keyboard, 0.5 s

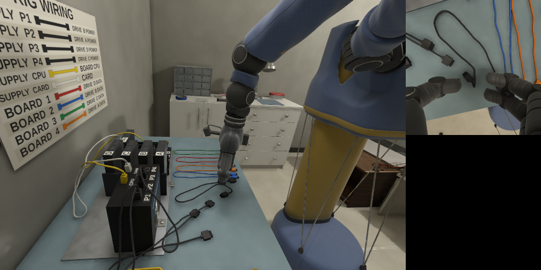R 92 355 490, -6 100 0, 22 1 98, 37, tips 0 -31 159, 15 29 160, -15 29 160. Base. Camera 1231, 3 41 91, 100 -7 0

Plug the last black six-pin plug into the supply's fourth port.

> d4 f5 s2 e20
